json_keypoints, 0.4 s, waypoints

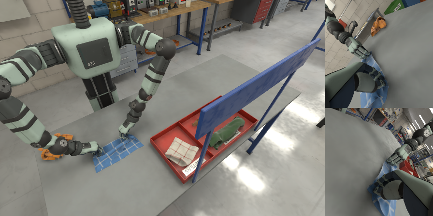R 382 -208 13, 0 0 -100, 2 100 0, 0, tips 13 42 103, 18 54 105, 3 53 106, -11 48 103. L 372 -25 13, 0 1 -100, -9 100 1, 0, tips 13 -39 104, 17 -52 105, 3 -51 105, -11 -45 103. Base. Camera 922 -155 770, -58 39 -72, 57 82 -1
{"right": {"points": [381.8, -208.0, 133.4, 382.1, -217.9, 13.4, 382.5, -197.9, 13.4], "thumb": [12.8, 41.5, 103.0], "index": [18.2, 54.2, 104.6], "middle": [2.9, 53.3, 105.5], "ring": [-10.8, 48.4, 102.6]}, "left": {"points": [371.6, -26.2, 133.1, 371.1, -15.4, 13.2, 372.9, -35.3, 13.1], "thumb": [12.9, -39.0, 103.6], "index": [17.0, -51.8, 105.0], "middle": [3.3, -51.0, 105.3], "ring": [-10.6, -45.5, 102.5]}, "base": [0.0, 0.0, 0.000]}

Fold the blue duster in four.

{"right": {"points": [382.5, -208.3, 133.6, 382.4, -219.2, 13.7, 382.8, -199.2, 13.5], "thumb": [16.3, 64.5, 89.3], "index": [17.3, 41.0, 100.0], "middle": [3.5, 42.9, 101.7], "ring": [-10.8, 48.5, 102.6]}, "left": {"points": [372.4, -24.5, 132.1, 371.8, -13.0, 12.3, 373.5, -33.0, 12.0], "thumb": [16.7, -63.2, 89.4], "index": [16.6, -35.9, 99.1], "middle": [3.9, -40.9, 101.0], "ring": [-10.6, -45.4, 102.5]}, "base": [0.0, -0.1, 0.000]}
